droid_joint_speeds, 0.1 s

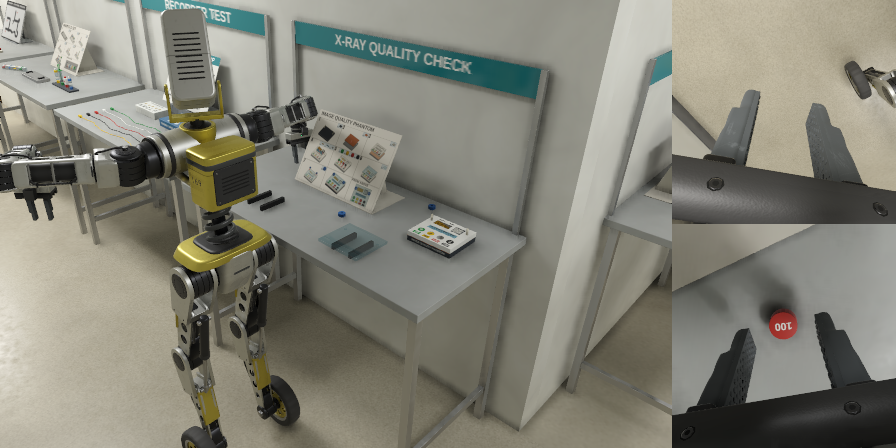R joints 74 75 -98 45 -79 80 -20, 331 -655 43, -17 4 -98, 18 98 1, 47. L joints 99 66 -110 98 -88 78 -12, 440 355 115, 0 0 -100, -69 -72 0, 38. Torso joints 475. Base. Camera -1335 823 984, 61 -62 -49, -71 -71 0

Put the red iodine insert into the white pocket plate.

[-0.19, -0.12, 0.00, -0.19, 0.13, -0.14, -0.09, 0.57, 0.01, 0.00, 0.00, 0.02, -0.01, 0.01, 0.02, 0.66, 0.000, 0.000, 0.000, 0.00]
